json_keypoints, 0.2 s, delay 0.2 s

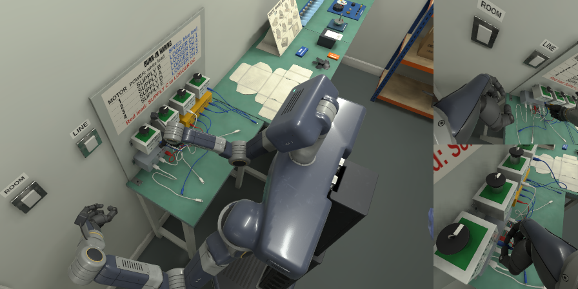R 582 -55 202, 43 33 -84, 5 -94 -35, 0, tips 18 35 107, 19 56 108, 7 45 62, -10 43 56, -22 42 51. L 496 315 371, 8 -87 -48, -94 -23 26, 11, tips 17 -28 106, 17 -66 108, 7 -43 74, -10 -40 66, -21 -39 60. Base. Camera 30 464 1216, 28 -51 -81, -86 -51 2
{"right": {"points": [529.8, -95.4, 302.2, 581.3, -45.8, 205.2, 582.4, -64.9, 198.2], "thumb": [18.1, 35.4, 106.7], "index": [18.9, 55.9, 108.2], "middle": [6.5, 45.5, 62.5], "ring": [-9.8, 42.7, 55.7], "little": [-22.0, 42.2, 51.0]}, "left": {"points": [485.8, 419.4, 428.7, 481.3, 311.2, 374.8, 510.5, 318.4, 366.9], "thumb": [17.4, -28.2, 106.2], "index": [17.4, -65.7, 107.6], "middle": [6.7, -42.9, 74.0], "ring": [-9.9, -40.3, 65.8], "little": [-21.3, -38.8, 59.7]}, "base": [0.0, 0.0, 0.000]}

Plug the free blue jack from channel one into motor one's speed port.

{"right": {"points": [536.2, -94.6, 302.4, 587.7, -45.2, 205.5, 588.8, -63.9, 198.5], "thumb": [20.2, 52.5, 96.6], "index": [22.5, 39.5, 97.2], "middle": [6.6, 45.6, 62.5], "ring": [-10.6, 42.5, 55.7], "little": [-21.7, 42.1, 51.1]}, "left": {"points": [485.7, 419.3, 428.8, 481.3, 311.1, 374.9, 510.4, 318.3, 366.9], "thumb": [17.2, -27.9, 106.2], "index": [17.3, -65.5, 107.6], "middle": [6.6, -42.9, 74.2], "ring": [-10.0, -40.2, 65.7], "little": [-21.0, -38.8, 59.8]}}
